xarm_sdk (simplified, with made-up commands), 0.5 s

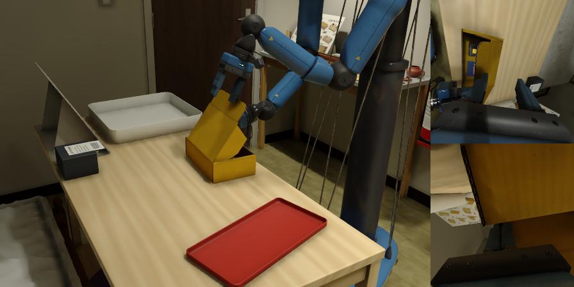R 546 -103 107, 100 0 -9, 0 100 0, 6. L 562 32 255, 43 0 -90, 90 3 43, 60. Base. Camera 1140 1207 663, -39 -83 -40, -91 42 0
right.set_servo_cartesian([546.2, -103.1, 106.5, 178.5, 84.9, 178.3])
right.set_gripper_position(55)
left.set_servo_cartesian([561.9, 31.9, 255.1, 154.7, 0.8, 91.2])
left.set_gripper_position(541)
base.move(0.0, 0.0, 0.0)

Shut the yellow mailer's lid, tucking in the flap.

right.set_servo_cartesian([546.7, -102.7, 106.3, 178.3, 84.9, 178.1])
right.set_gripper_position(0)
left.set_servo_cartesian([535.9, 27.9, 216.2, 163.1, 0.2, 90.0])
base.move(0.0, -0.1, 0.0)
